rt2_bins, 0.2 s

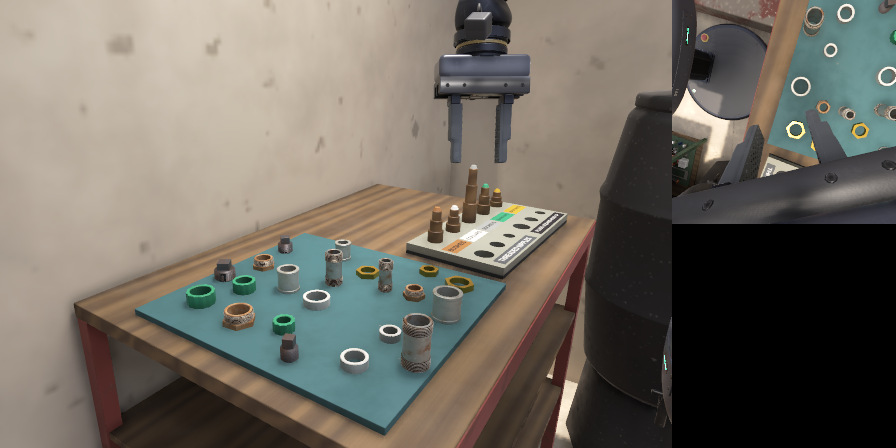R 419 15 1052, -14 20 -97, 83 56 0, 46. Base. Camera 204 628 1168, 55 -77 -32, -81 -59 0

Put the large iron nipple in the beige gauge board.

0 125 161 112 140 135 77 148 128 128 128
